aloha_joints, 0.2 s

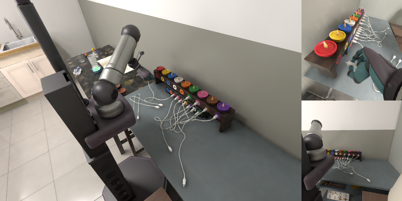R joints -33 65 31 81 110 -82 12, 491 306 102, 47 1 -88, 0 -100 -1, 1, tips 18 35 107, 18 58 109, 7 45 63, -10 42 56, -22 41 51. Torso joints 777. Base. Camera -40 -634 801, 35 67 -65, 82 -55 -13
[-0.569, 1.126, 0.545, 1.414, 1.912, -1.440, 0.201, 0.01, 0.018, 0.035, 0.107, 0.018, 0.058, 0.109, 0.007, 0.045, 0.063, -0.010, 0.042, 0.056, -0.022, 0.041, 0.051, 0.777, 0.000, 0.000, 0.000]

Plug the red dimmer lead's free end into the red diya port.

[-0.558, 1.128, 0.541, 1.408, 1.907, -1.434, 0.189, 0.00, 0.021, 0.059, 0.089, 0.024, 0.034, 0.090, 0.007, 0.045, 0.063, -0.010, 0.043, 0.055, -0.021, 0.041, 0.051, 0.777, 0.000, 0.000, 0.000]
